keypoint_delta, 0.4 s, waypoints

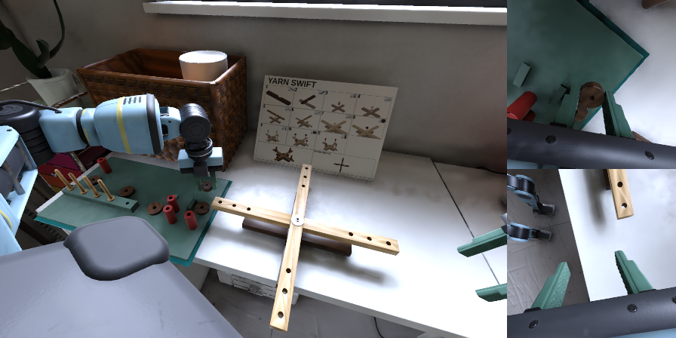R 366 353 150, -34 93 10, 29 0 96, 62. L -138 454 441, 0 100 0, 99 0 11, 31. Base. Head 39 41. Camera 509, 0 66 75, 100 0 0

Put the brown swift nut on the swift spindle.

R433531574500499498497499499 L563454467468500502531500500 B500500500 E497499
